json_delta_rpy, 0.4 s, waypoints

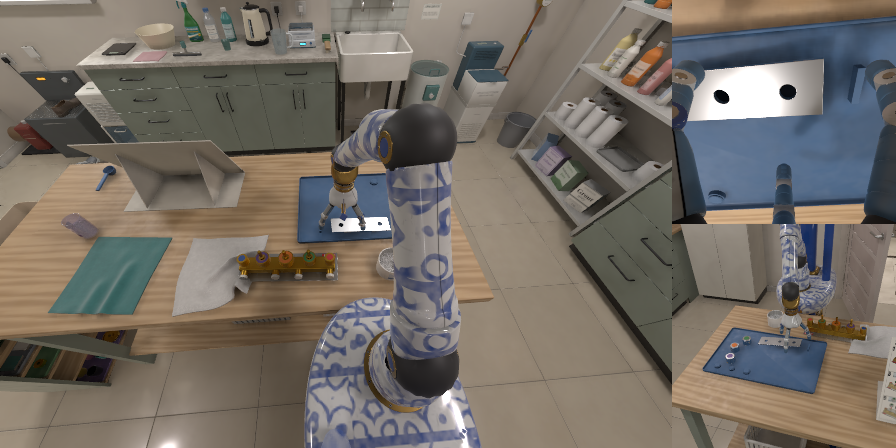R 515 89 933, 0 1 -100, 57 82 0, 142, tips 0 -79 147, 70 40 147, -70 40 147. Base. Head -4 54. Camera 13 146 1588, 59 -4 -81, -7 -100 0

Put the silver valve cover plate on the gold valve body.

{"arm": {"position": {"x": 1.7, "y": -14.4, "z": 8.0}, "rotation": {"roll": 0.8, "pitch": 0.5, "yaw": -15.2}, "grip": 0.77, "thumb": {"thumb_x": 0.0, "thumb_y": 14.4, "thumb_z": -0.2}, "index": {"index_x": -18.0, "index_y": -10.7, "index_z": 0.2}, "middle": {"middle_x": 16.9, "middle_y": -9.6, "middle_z": 0.1}}, "base": {"forward": 0.0, "left": 0.1, "turn_left": 0.0}}
